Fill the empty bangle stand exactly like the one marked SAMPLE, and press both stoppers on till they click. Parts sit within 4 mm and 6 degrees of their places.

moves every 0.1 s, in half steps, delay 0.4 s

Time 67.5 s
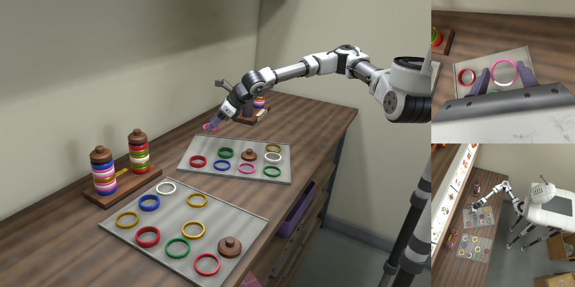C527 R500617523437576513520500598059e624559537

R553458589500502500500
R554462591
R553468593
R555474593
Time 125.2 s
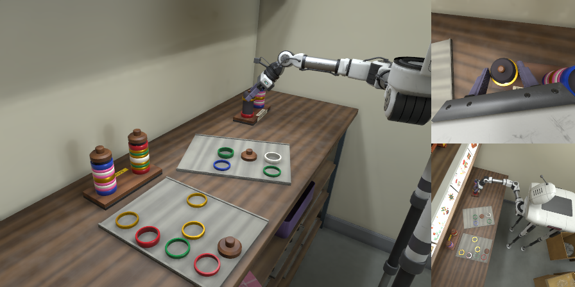C527 R539619587436576510515500599059e654574534

R499516498
hold
hold
hold
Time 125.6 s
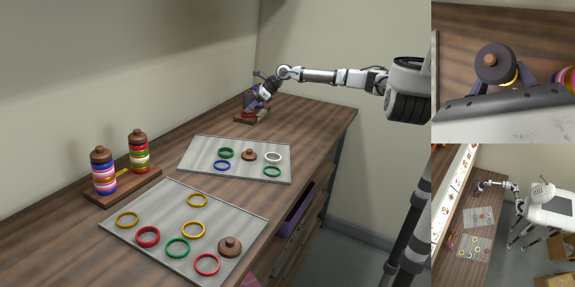C527 R539629587436576510515500599059e654579534

R502498499500500500510
hold
R500500500
R500500500
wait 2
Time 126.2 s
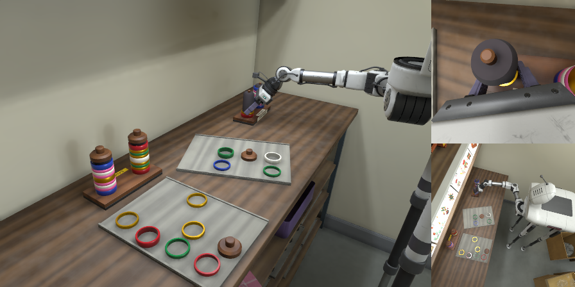C527 R539631587436576510516500599059e654580533

R500486500
R500462500
R500432500
R501408502
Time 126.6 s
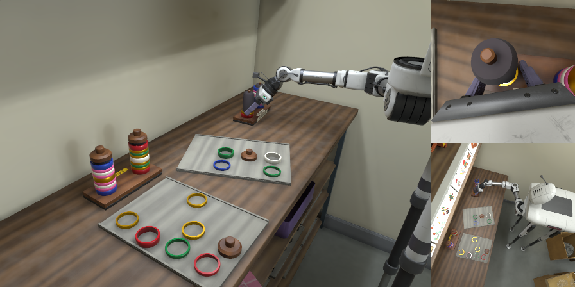C527 R539631587436576510516500599069e654580534

R499394498
R500394489499496498500
R502418461500488500500
R504460421500476500500
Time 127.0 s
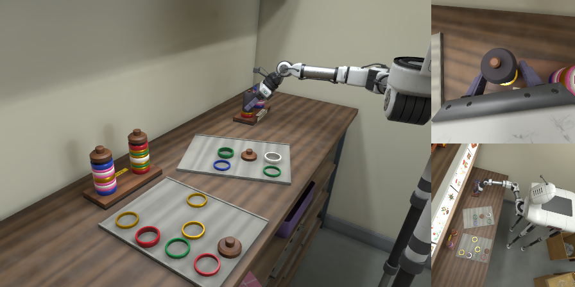C527 R539620587436576510516500599069e655573534

R507498395498468501500
R508520388498464501500
R508528388500464500500
R508532386500464500500
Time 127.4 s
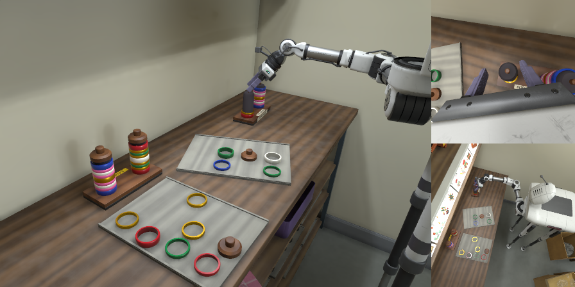C527 R540601581436576507510499600069e658565533

R510532385498464501500
R510532385498464501500
R510530387498466501500
R510530387498466501500
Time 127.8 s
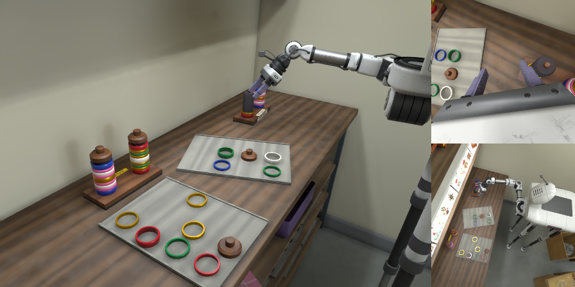C527 R541605557437577491484499599069e664570531

R510530387499464498500
R511530389499464498500
R511528389498466501500
R511528389498466501500
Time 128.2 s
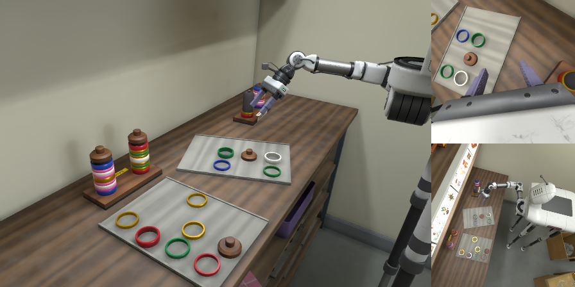C527 R544611533441576474460499592069e667576529

R511528389500464500500
R511528389500464500500
R512528392500466500500
R514528396499468498500
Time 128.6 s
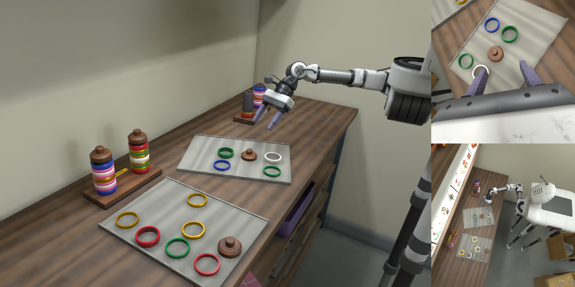C527 R546617512448577462440500580069e666579529

R513524410497472499500
R509518433498478501500
R505510462500488500500
R502502484
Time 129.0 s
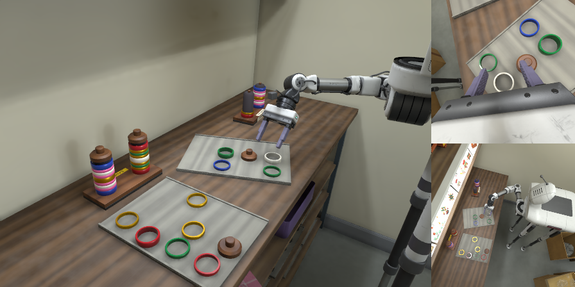C527 R549624485461577449420499560069e659584531

hold
hold
hold
hold
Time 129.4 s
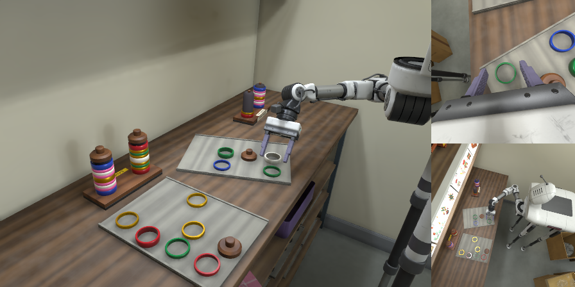C527 R550627473469577444413500549069e655586532

R498500501
hold
R498500501
hold
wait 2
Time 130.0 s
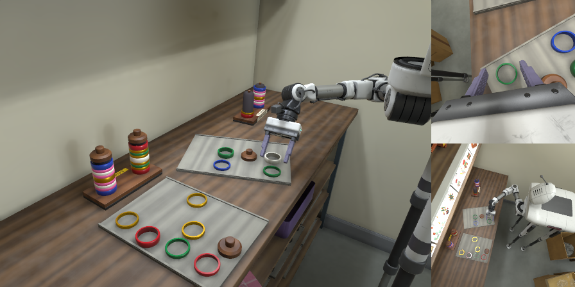C527 R550627473469577444413500549069e655585532

R500518500
R499534498
R499544498
R499542498
R500534500
R500524500
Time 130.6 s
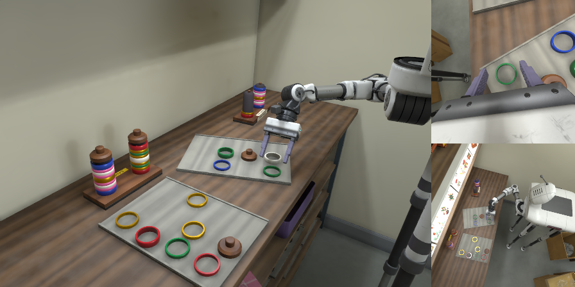C527 R550629473469577444413500549069e655586532

R500514500
hold
hold
R501500502500498500486
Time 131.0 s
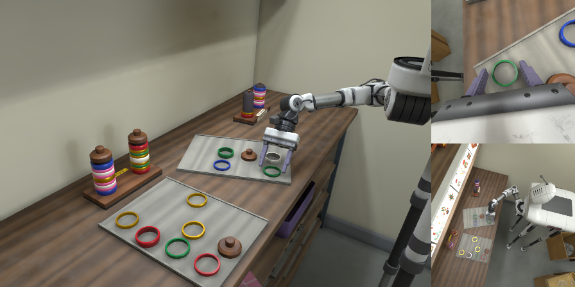C527 R550638472469577444413500549069e655590531

hold
R500500500500500500500
hold
R500494500
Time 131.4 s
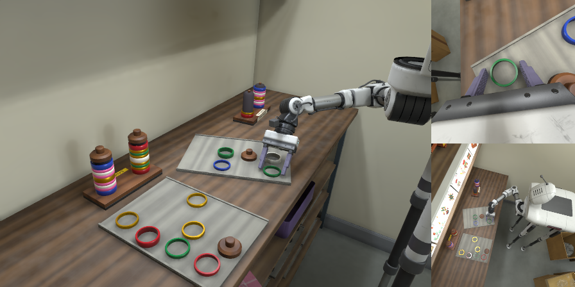C527 R550639472469577444413500549069e655591531

R500472500e503496501
R499446503
R499420513500504500500
R497406527500508500500
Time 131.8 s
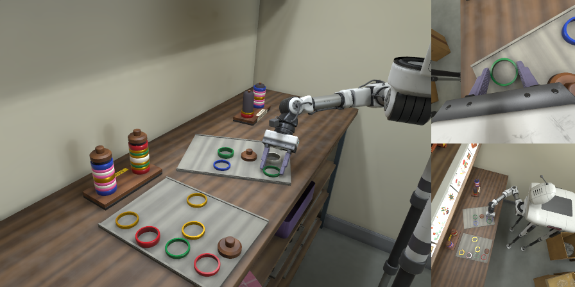C527 R550638473469577444412500548058e655590531

R495412553500516500500
R490426581500526500500
R488438597498530501500
R488444603498532501500
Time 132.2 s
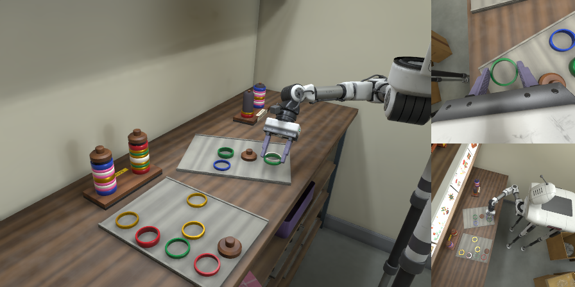C527 R550625474468577445413500550058e655586532

R488448603500532500500
R489448605500532500500
R489450605500532500500
R487454608502534499500
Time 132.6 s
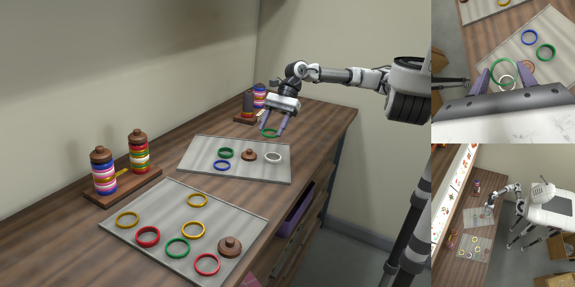C527 R547608495456576452426500568058e662577531

R489464611502534499500
R488474614500536500500
R488484616500536500500
R489494618500536500500
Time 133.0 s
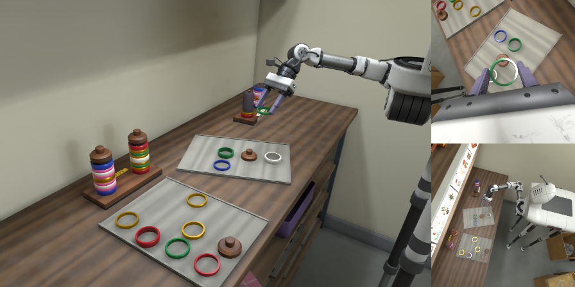C527 R545599514448577462442500581058e665572531

R490506619502536499500
R489514618503536501500
R491518617503536501500
R491520617500536500500
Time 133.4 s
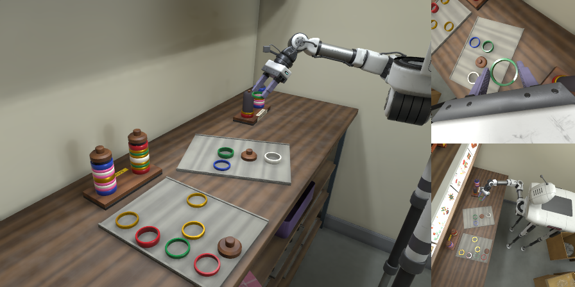C527 R543593542439577479468501595058e664566531

R492522614500536500500
R492520608502534499500
R494516586502528499500
R494510558502518499500
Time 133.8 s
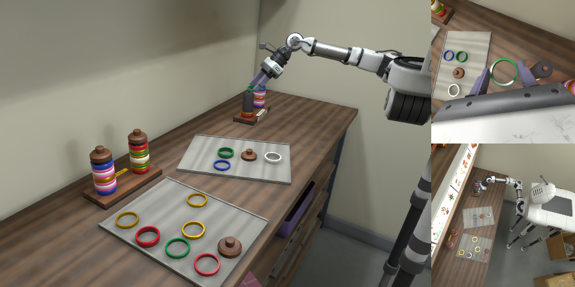C527 R541596568436576496494501600058e660565533

R496506529502510499500
hold
hold
hold
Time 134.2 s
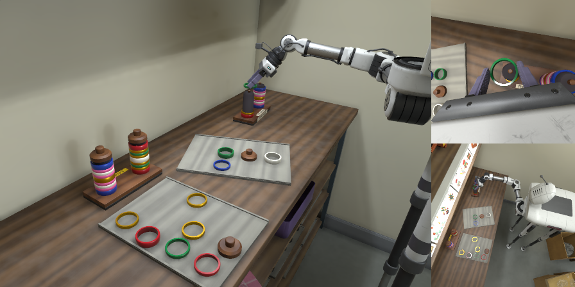C527 R539599585436577508513501599058e655564534

hold
hold
R501518497
R501538497
R500552500
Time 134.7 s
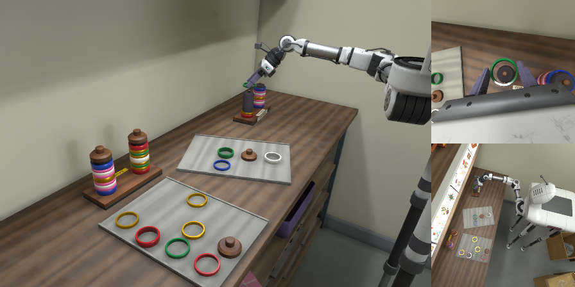C527 R539600587437577510516500599058e654564535

R500556500
R499566498
R500574500
R500572500
